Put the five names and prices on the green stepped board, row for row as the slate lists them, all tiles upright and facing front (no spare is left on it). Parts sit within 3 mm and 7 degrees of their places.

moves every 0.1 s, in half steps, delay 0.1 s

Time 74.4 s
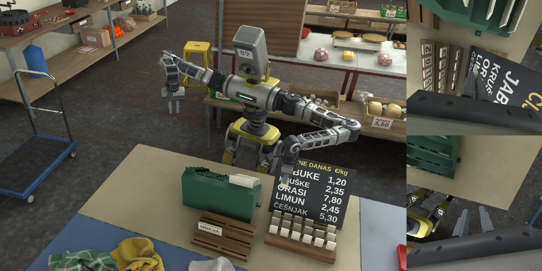C536 R463716601500600500401500485024e450674670 L589759523500600500535500594005e657703539

L408500578
L408500578
L408500578
L408502578e385502456
L408504578e373496466
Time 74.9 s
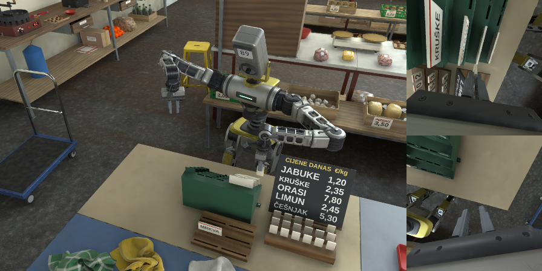C536 R463716601500600500401500485024e450674670 L566759542500600500536500593005e637705528

L408516578e372508476
L408536578
L420558568
L439576554
L461582534
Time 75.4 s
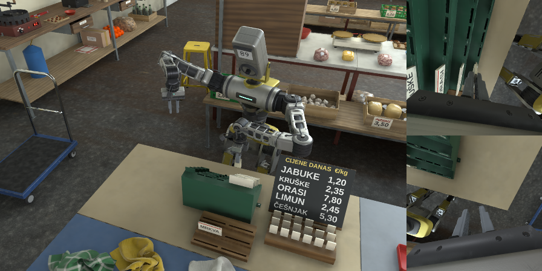C536 R463716601500600500401500485024e450674670 L541769565500600500536500593005e598712524

L483578514
L496562503
L500536500
L500516500
hold
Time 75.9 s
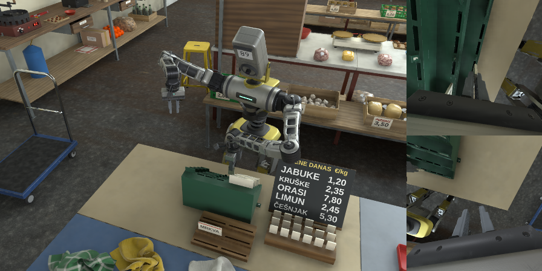C536 R463716601500600500401500485024e450675670 L537784568500600500535500594005e595719526

hold
L501500498
hold
L501504498
L501512498499500497500
L501518498
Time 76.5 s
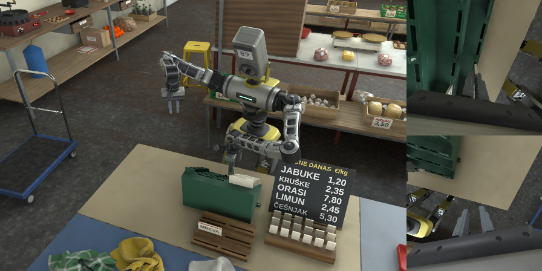C536 R463716601500600500401500485024e450675670 L537785567500600500535500594005e595720526

L501520498
L500520500
L500518500
L500516500
L500520500
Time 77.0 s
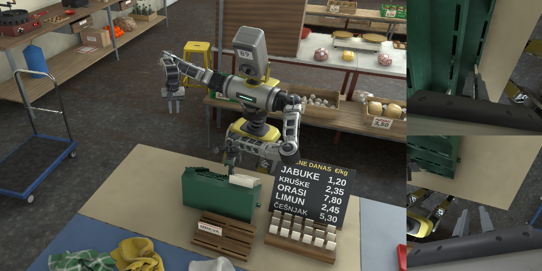C536 R463716601500600500401500485024e450674670 L537790567501600500536500593005e595722526

L500524500
L503522499
hold
hold
L503506499e500494500
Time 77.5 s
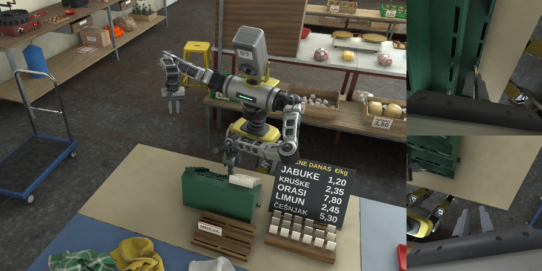C536 R463716601500600500401500485024e450675670 L537790568500600500536500593005e594723527

L500492500
L498480499
L497472501
L502478501
L503488499
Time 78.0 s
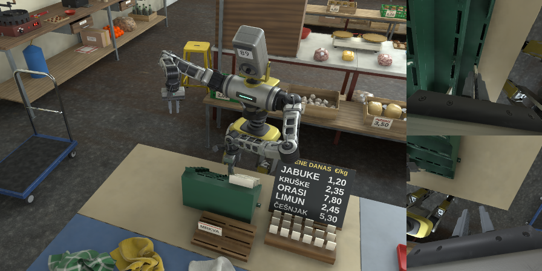C536 R463716601500600500401500485024e450674670 L536786568501600500535500593005e594720526

L504496497
L503502499
hold
hold
hold
L500496500502498505500
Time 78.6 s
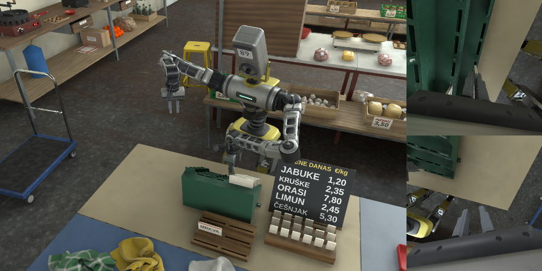C536 R463716601500600500401500485024e450674670 L537786567501600500536500593005e595719526

L503490499504498509500
L503492499503500511500
L502496501503500511500
hold
hold
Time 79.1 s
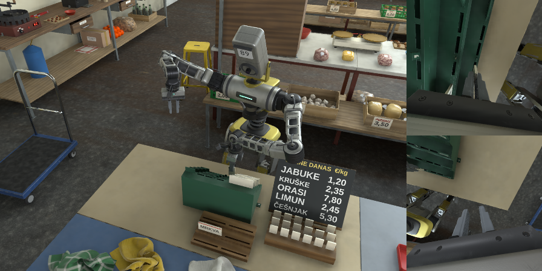C536 R463716601500600500401500485024e450674670 L537784567493600503535500594005e600719525

hold
L498512499
L498524499
L500526500
L502520501
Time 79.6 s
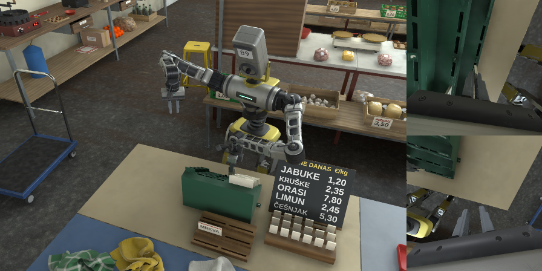C536 R463716601500600500401500485024e450674670 L537787567493600503535500594005e600721525

L500518500
L500518500
L500516500
L500518500
L501520498
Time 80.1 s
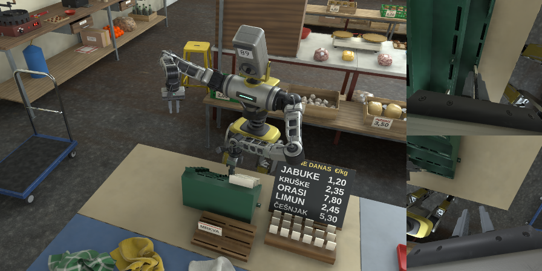C536 R463716601500600500401500485024e450674670 L537790568493600502535500594005e600723526

hold
hold
L501504498
L500492500
L500480500
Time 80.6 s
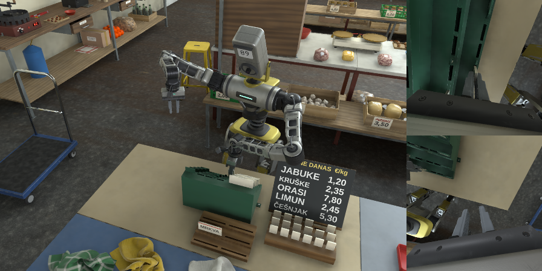C536 R463716601500600500401500485024e450674670 L537790568493600503535500594005e600723526

L499472502
L500480500
L503490499
hold
L503502499
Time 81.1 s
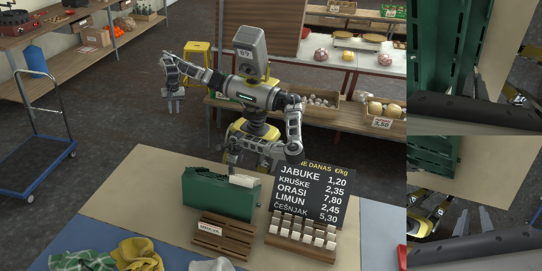C536 R463716601500600500401500485024e450674670 L537785568493600503535500594005e600721525

hold
hold
hold
L499506497502500505500
L498512495502502508500
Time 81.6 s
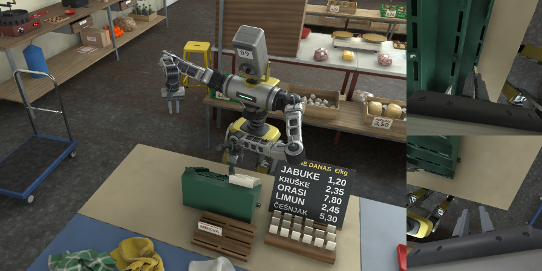C536 R463716601500600500401500485024e450674670 L537786567492600503535500594005e601721525

L499518497503502506500
L500518500
L500518500
L500518500
L500518500
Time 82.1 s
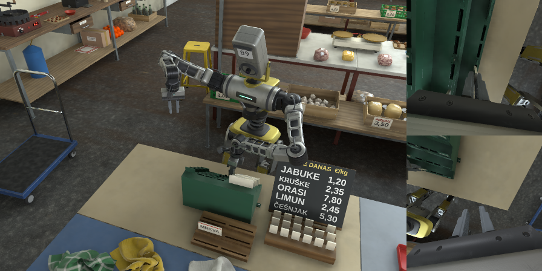C536 R463716601500600500401500485024e450674670 L537790567488599505535500594005e603723526

L500522500
L500524500
hold
hold
L500508500
L500494500500500500500e499490497
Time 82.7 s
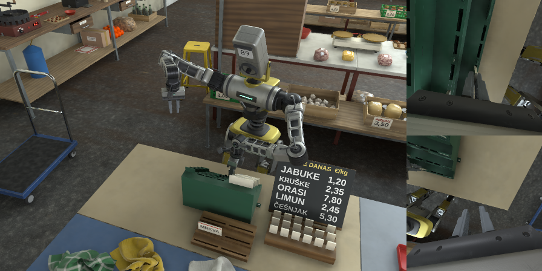C536 R463716601500600500401500485024e450674670 L537790567488599505536500593005e604723526

L500480500
L501472503
L502478501
L500488500
L501498503
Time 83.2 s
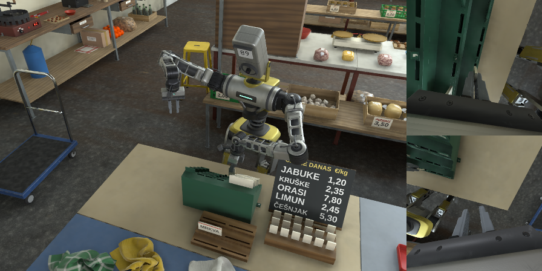C536 R463716601500600500401500485024e450674670 L537785567488599505536500593005e604720525

L501502503501498498500
hold
L500502500500500500500
hold
hold
L501508503
